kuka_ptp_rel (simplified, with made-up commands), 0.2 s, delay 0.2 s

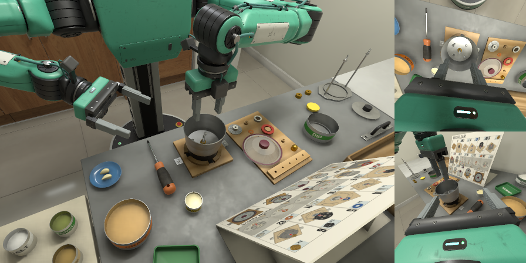R joints 123 72 -133 138 -1 -13 -88, 509 -167 183, 63 73 -26, 76 -65 0, 110. L joints 95 18 -80 94 96 -101 78, 559 3 172, 0 0 -100, -1 100 0, 54. Torso joints 551. Base. Camera 906 -230 550, -58 35 -74, 46 89 6

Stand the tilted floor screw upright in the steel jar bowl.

L: GRIP(22.7)
